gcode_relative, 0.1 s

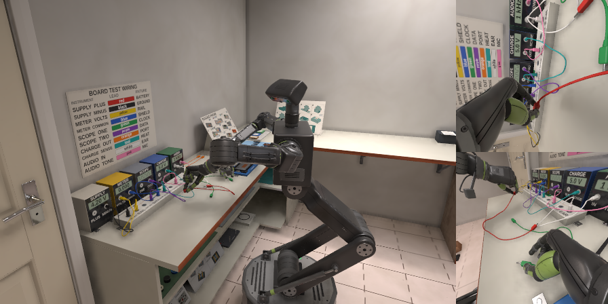R 344 -125 27, -38 56 -74, 82 57 0, 10, tips 15 29 124, 15 65 126, 7 43 74, -10 40 66, -22 40 59. L 486 188 91, 49 49 -72, -78 62 -10, 1, tips 15 -35 125, 16 -56 126, 6 -45 63, -10 -42 56, -22 -41 51. Base. Camera 90 1328 665, 16 -93 -32, -99 -16 -2

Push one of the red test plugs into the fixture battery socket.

T1 G91 G1 X4.5 Y-4.7 Z18.9 A-0.4 B0.2 C-0.8 S10.9
T2 G91 G1 X1.6 Y-1.4 Z0.0 A0.0 B0.0 C-0.3 S0.0
